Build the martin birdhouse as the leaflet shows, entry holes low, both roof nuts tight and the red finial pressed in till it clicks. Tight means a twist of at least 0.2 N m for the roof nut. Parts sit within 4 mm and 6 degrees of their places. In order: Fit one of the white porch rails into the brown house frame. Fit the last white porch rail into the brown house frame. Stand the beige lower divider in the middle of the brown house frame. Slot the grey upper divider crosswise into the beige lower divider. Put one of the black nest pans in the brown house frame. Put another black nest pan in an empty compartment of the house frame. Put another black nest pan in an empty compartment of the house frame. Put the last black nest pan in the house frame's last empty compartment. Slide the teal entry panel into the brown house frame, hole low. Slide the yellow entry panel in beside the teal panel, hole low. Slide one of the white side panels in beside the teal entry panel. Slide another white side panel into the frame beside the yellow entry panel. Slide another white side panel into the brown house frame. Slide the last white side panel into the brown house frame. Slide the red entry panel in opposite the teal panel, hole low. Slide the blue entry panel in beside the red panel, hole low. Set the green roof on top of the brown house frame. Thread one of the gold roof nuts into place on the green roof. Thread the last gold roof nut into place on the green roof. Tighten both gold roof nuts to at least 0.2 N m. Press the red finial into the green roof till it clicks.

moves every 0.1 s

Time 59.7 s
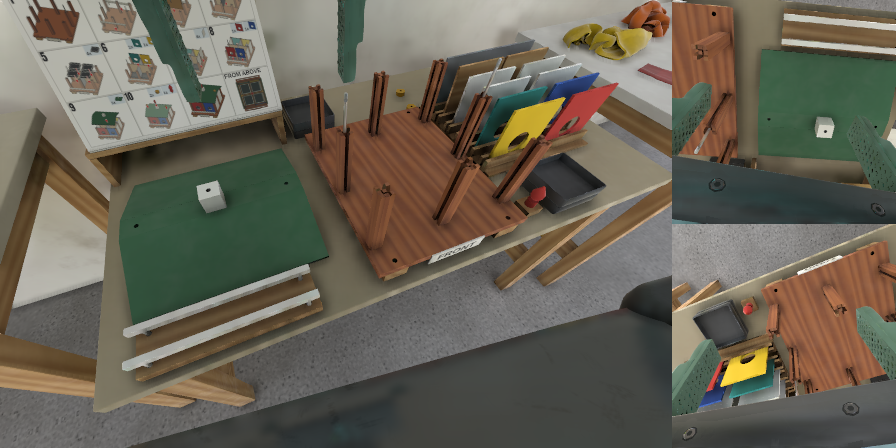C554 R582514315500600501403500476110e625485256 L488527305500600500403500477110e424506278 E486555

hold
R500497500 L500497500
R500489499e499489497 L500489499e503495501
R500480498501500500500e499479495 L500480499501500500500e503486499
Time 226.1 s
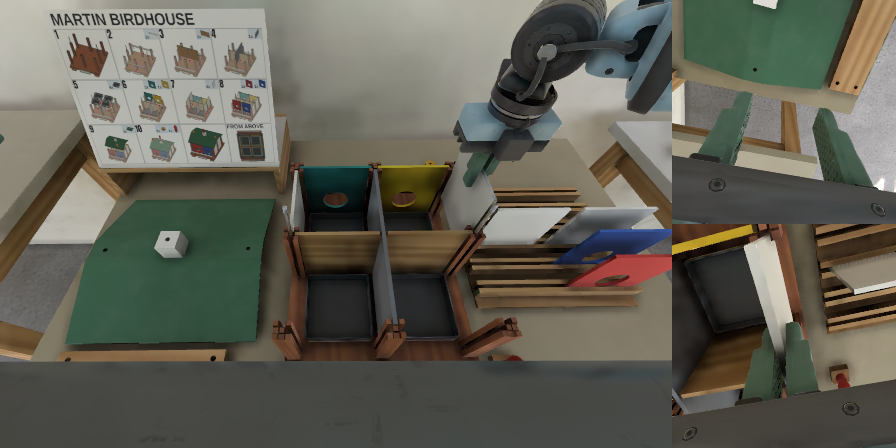C555 R558587330499600500600501500006e614513281 L398553312500600500501500400050e360523250 E500556

R499540499
R499536499
R499528499e498511505
R499519499e498507504
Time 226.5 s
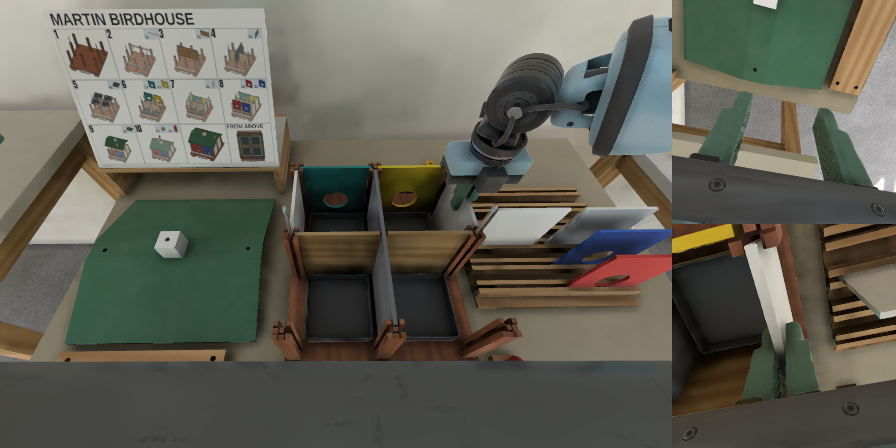C555 R558600330499600500600501500006e613520284 L398553312500600500501500400050e360523250 E500556

R498509499e498503502
hold
hold
hold
R499500499500500501525
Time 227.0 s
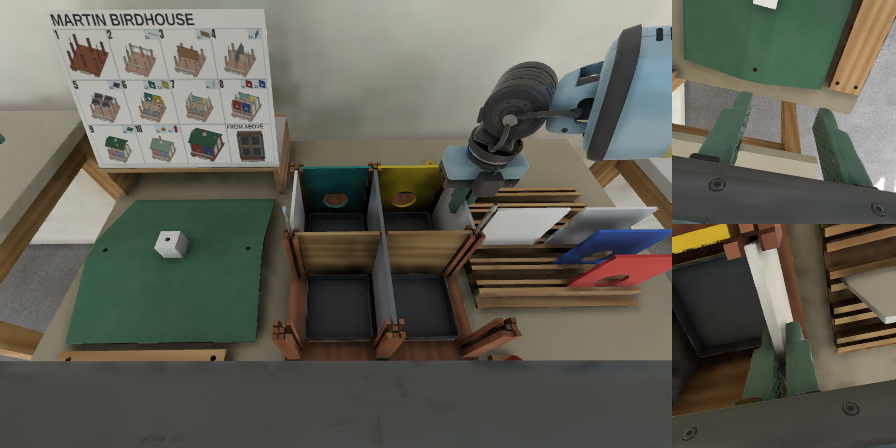C555 R558603330499600500600501500006e613521284 L398553312499600500501500400050e360523250 E500556

hold
hold
hold
R500498501
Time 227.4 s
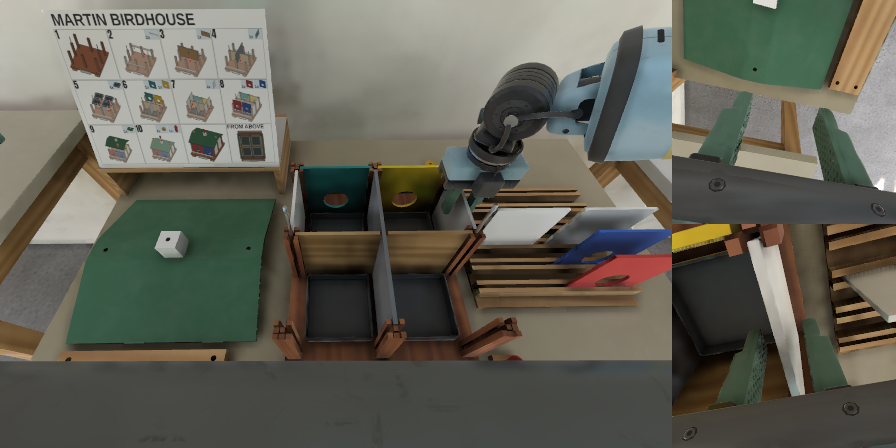C555 R558603330499600500600501500031e613521284 L398553312500600500501500400050e360523250 E500556

R500486501
R500472500
R501460500
R503456500500499499500
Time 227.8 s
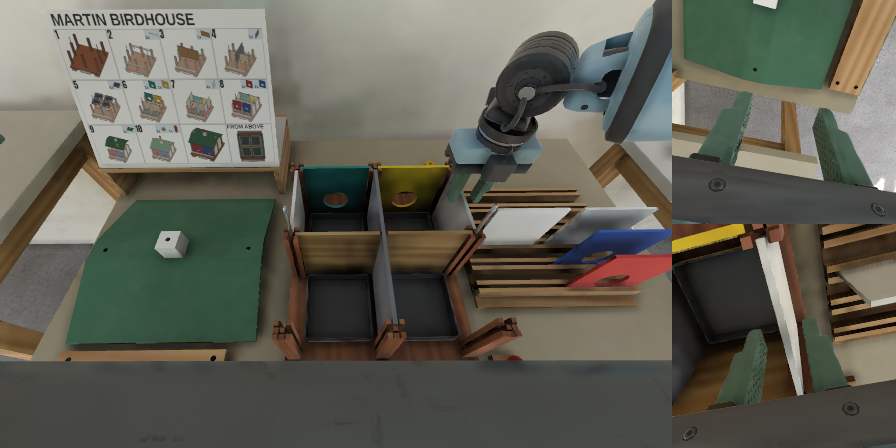C555 R558592330498600500600502500031e615517282 L398553312500600500501500400050e360523250 E500556

R508461500500496499500e504483490
R513472500500493500500e507488489
R514484500500488500500
R511493500500484500500
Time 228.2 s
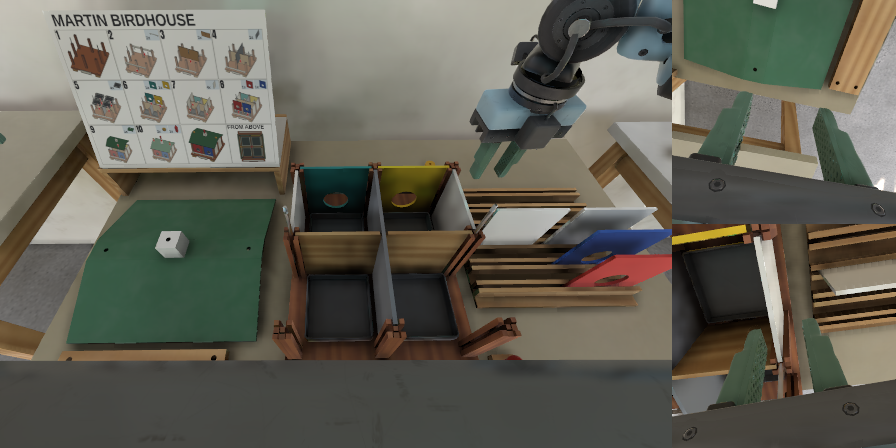C555 R562579330499600501600501508031e618512278 L398553312500600500501500400050e360523250 E500556

R509498500499483499500
R509498500500482499500
R510499500500482500500
R512500499500482500500
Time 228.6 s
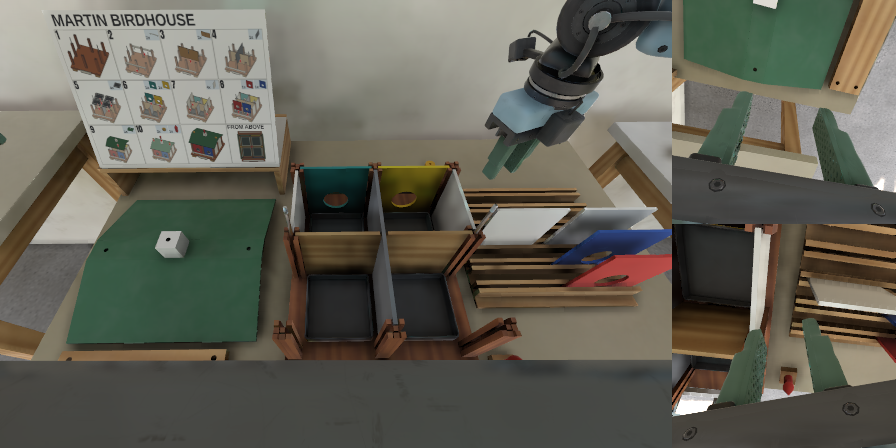C555 R567578330499600500592501538031e620514276 L398554312500600500501500400050e360523250 E500556

R513500499500483500500
R513500500500483500500
R514500500500483500500
R514500500500482500500
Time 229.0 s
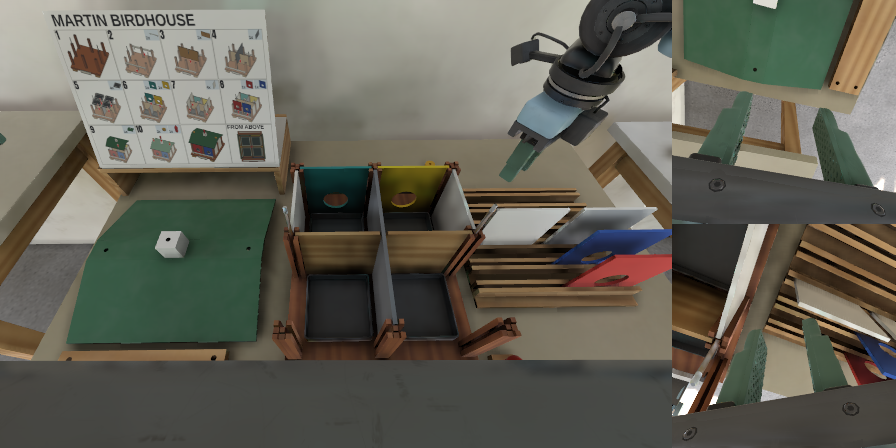C555 R573578329499600500579501561031e624516273 L398554312500600500501500400050e360523250 E500556

R514500500500482500500e506501493
R514500499500483500500
R513499499500483500500
R514500500500482500500
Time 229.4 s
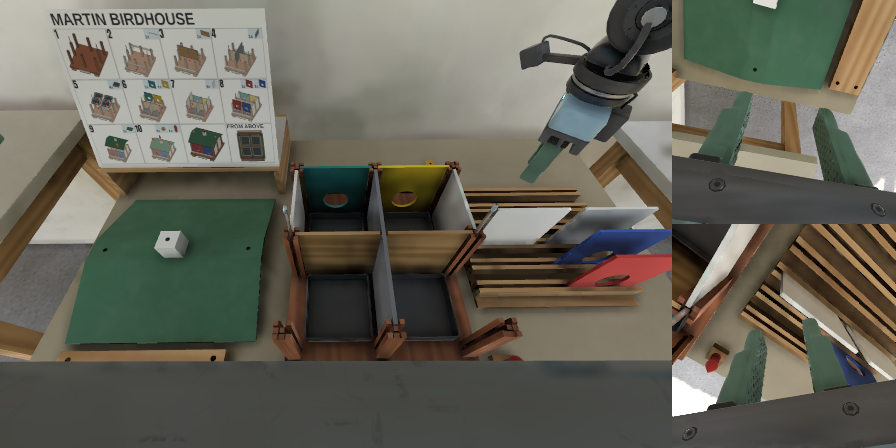C555 R579577329499600500560501580031e627517269 L398553312500600500501500400050e360523250 E500556

R514501500500482499500
R513500500500482499500
R510500500500482500500
R508500500500483500500
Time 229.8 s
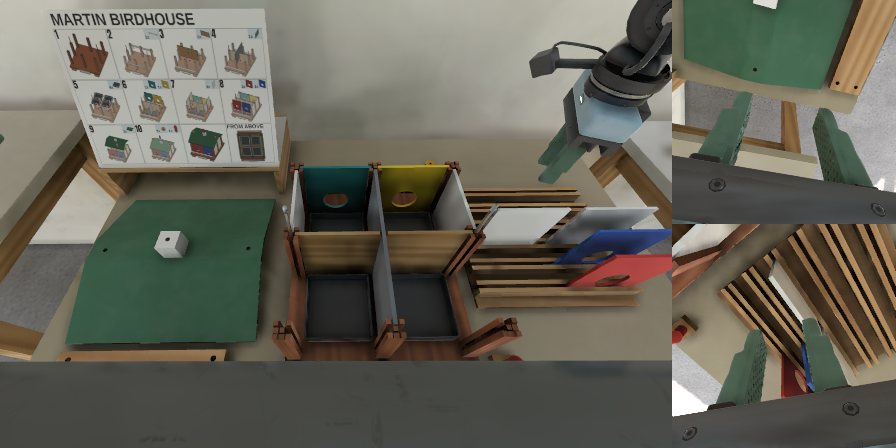C555 R584578329499600500535500594031e629519267 L398553312500600500501500400050e360523250 E500556

R508501500500483500500
R508502500500482500500
R508503499500482500500e503501496
R509505499500484500500e503501496
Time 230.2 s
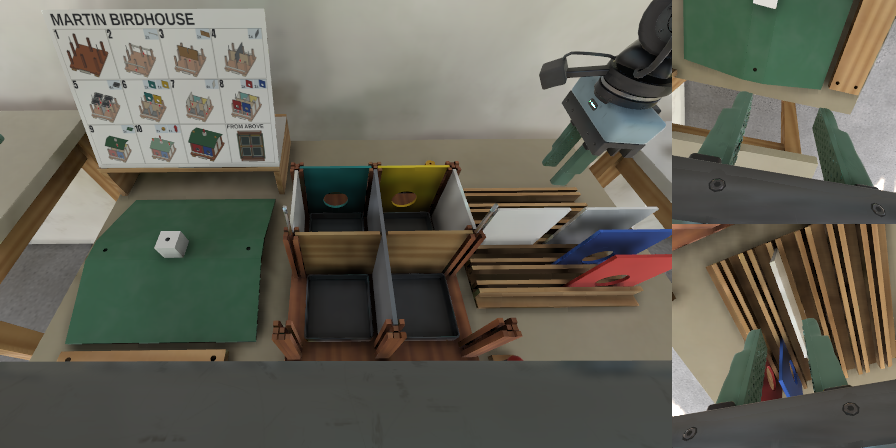C555 R587578329499600500512500599031e631520265 L398553312500600500501500400050e360523250 E500556

R512518500500490500500e505506495
R516533500
R511536500
R504530499
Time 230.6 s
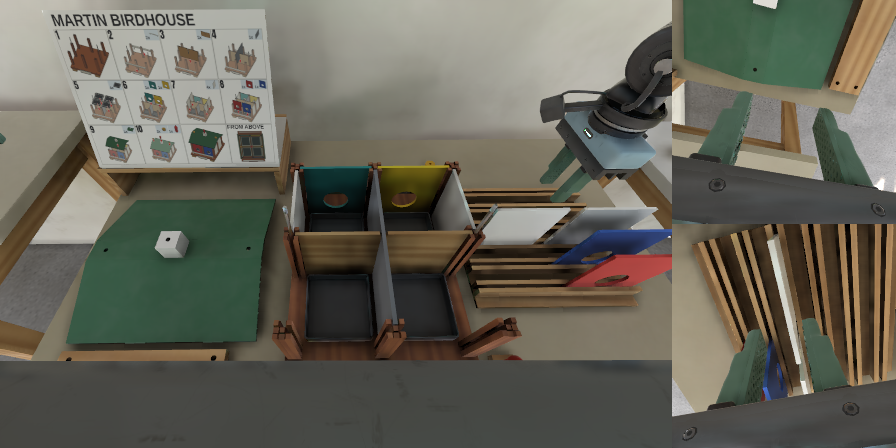C555 R593590329499600500499500600031e632525264 L398553312500600500501500400050e360523250 E500556

R500517499
hold
hold
hold
hold
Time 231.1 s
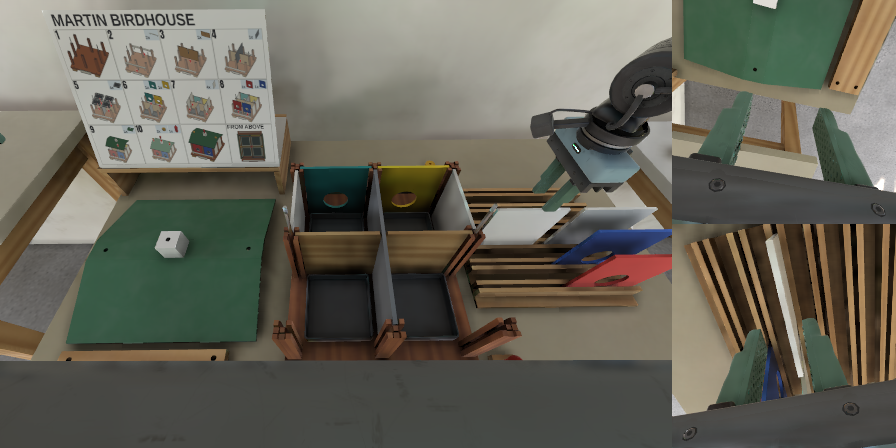C555 R593595328499600500499500600031e633527264 L398553312500600500501500400050e360523250 E500556

R499500501e501509500 Le500500500
Re502516500
Re503515498
Re502515499
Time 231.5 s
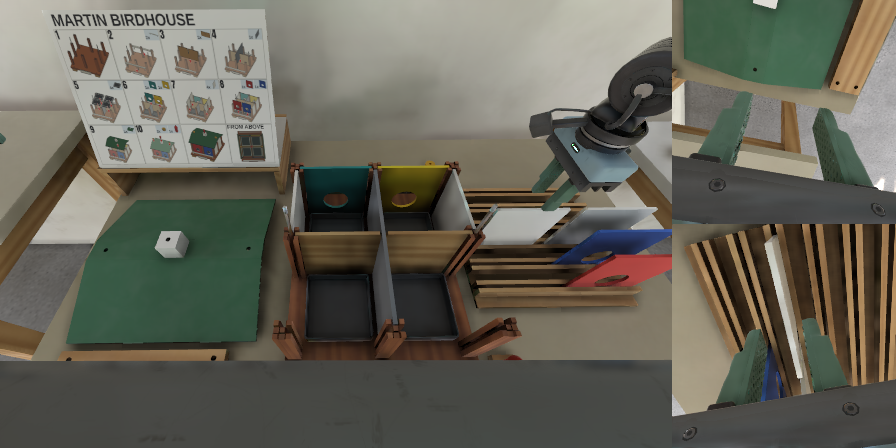C555 R593595329499600500499500600031e633532264 L398553312500600500501500400050e360523250 E500556

Re502517499
Re501516500
R499500500e501514499
Re500514500
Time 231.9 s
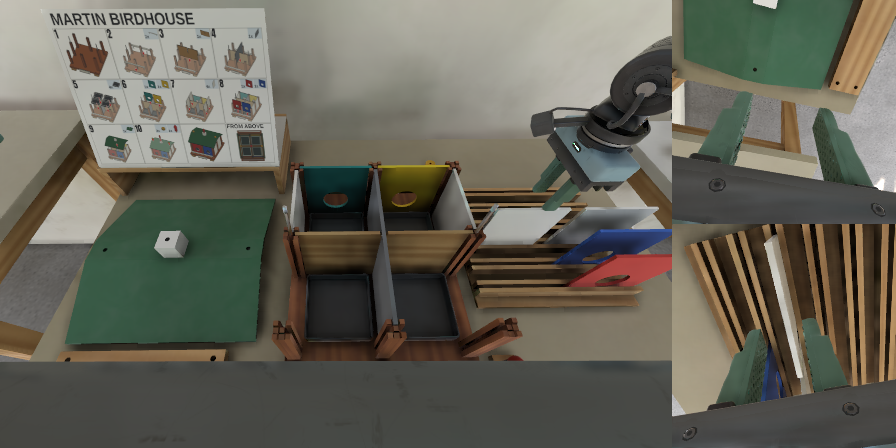C555 R593594328499600500499500600031e634538264 L398553312500600500501500400050e360523250 E500556

Re499515501
R500501500
hold
hold
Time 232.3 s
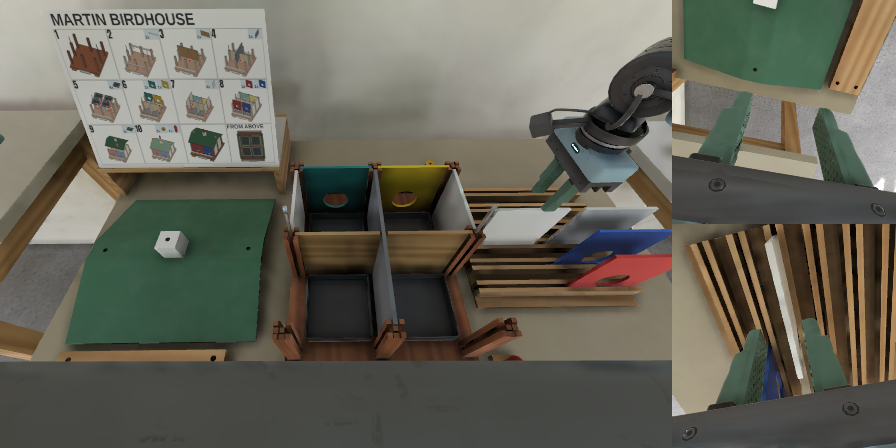C555 R593595328500600500499500600031e634542264 L398553312500600500501500400050e360523250 E500556

hold
R501512501
R502525502500501500500
R502529501
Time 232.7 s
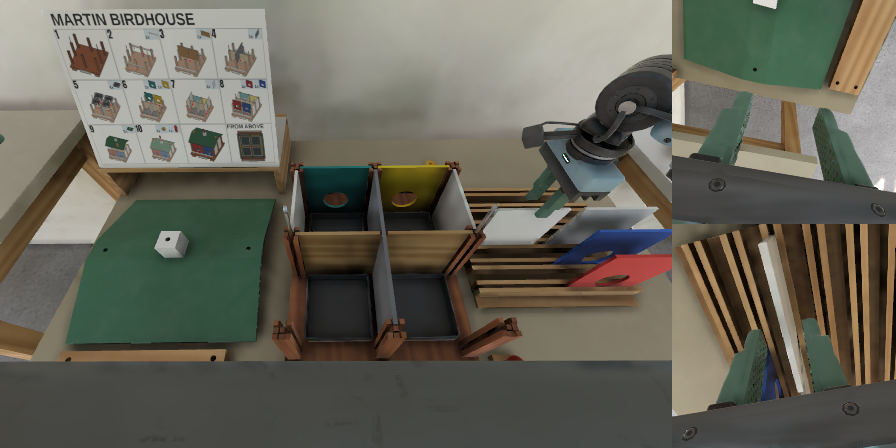C555 R594602329500600500500500600031e634544264 L398553312500600500501500400050e360523250 E500556

R501527500
R500522500
R499515500
R500508500
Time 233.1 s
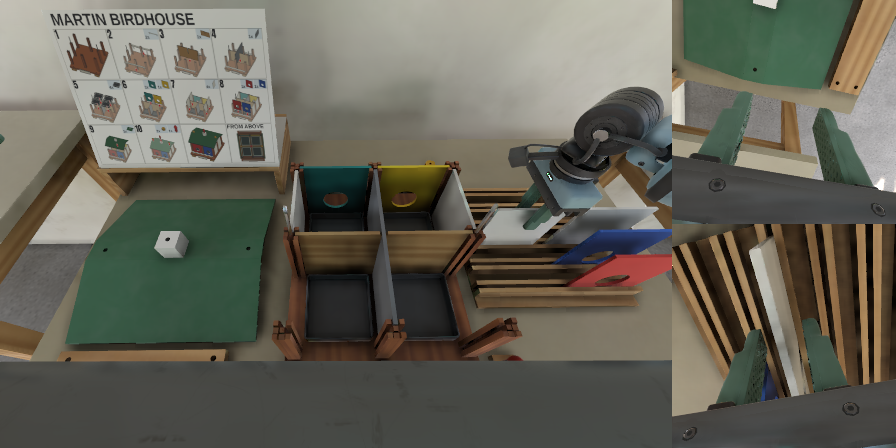C555 R594610329500600500500500600031e633547264 L398553312500600500501500400050e360523250 E500556

hold
hold
R500500500500500500470
hold
